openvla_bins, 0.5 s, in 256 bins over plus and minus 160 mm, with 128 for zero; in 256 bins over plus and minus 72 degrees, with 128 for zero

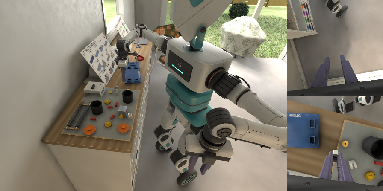R -142 -119 1166, -3 77 63, -2 63 -77, 13. L 192 268 580, -2 77 64, 99 12 -11, 32. Base. Camera 750, 2 -77 -64

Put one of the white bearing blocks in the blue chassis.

147 101 187 129 121 123 1 128 128 128 128 128 128 65 128 128 128
